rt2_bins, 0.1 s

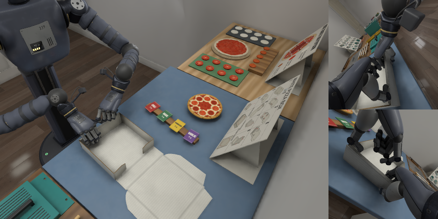R 508 -75 19, 15 2 -99, 98 13 15, 12, tips 16 41 121, 21 69 125, 4 68 125, -12 66 122, -28 68 109. L 515 12 71, 3 -13 -99, -20 97 -13, 30, tips 16 -16 107, 16 -78 107, 6 -43 75, -10 -40 66, -22 -39 60. Base. Camera 1118 -333 821, -44 54 -72, 75 66 3

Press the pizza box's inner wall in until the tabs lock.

0 127 129 129 129 125 128 255 128 128 128 128 128 128 128 128 128 128 128 128 128 128 128 128 128 128 128 128 128 176 128 128 128 128 128 128 128 128 128 128 128 128 128 128 128 128 128 128
